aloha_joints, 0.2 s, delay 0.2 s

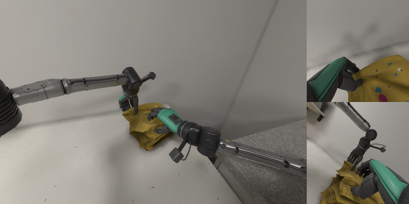R joints 68 57 -75 124 1 -27 74, 531 -19 935, 50 45 -74, 59 44 67, 38, tips 15 20 124, 21 73 125, 4 73 125, -13 74 121, -27 76 109. L joints 110 20 -104 73 73 -78 96, 651 73 917, -5 -18 -98, -79 -59 15, 7, tips 15 -36 125, 21 -58 126, 4 -58 125, -13 -59 122, -28 -60 109. Torso joints 202. Base. Head -2 22. Camera 172 -3 1271, 85 -3 -53, -3 -100 1
[1.919, 0.351, -1.811, 1.279, 1.269, -1.353, 1.668, 0.07, 0.015, -0.036, 0.125, 0.021, -0.058, 0.126, 0.004, -0.058, 0.125, -0.013, -0.059, 0.122, -0.028, -0.060, 0.109, 1.183, 0.996, -1.313, 2.170, 0.009, -0.473, 1.283, 0.39, 0.015, 0.020, 0.124, 0.021, 0.073, 0.125, 0.004, 0.073, 0.125, -0.013, 0.074, 0.121, -0.027, 0.076, 0.109, 0.202, 0.000, 0.000, 0.000, -0.034, 0.385]

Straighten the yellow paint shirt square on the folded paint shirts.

[1.919, 0.351, -1.812, 1.279, 1.269, -1.352, 1.668, 0.00, 0.015, -0.041, 0.123, 0.020, -0.056, 0.125, 0.005, -0.056, 0.123, -0.013, -0.059, 0.122, -0.028, -0.060, 0.109, 1.206, 0.945, -1.322, 2.120, 0.030, -0.475, 1.266, 0.39, 0.015, 0.021, 0.124, 0.022, 0.073, 0.125, 0.004, 0.073, 0.125, -0.013, 0.073, 0.121, -0.027, 0.076, 0.109, 0.202, 0.000, 0.000, 0.000, -0.034, 0.385]
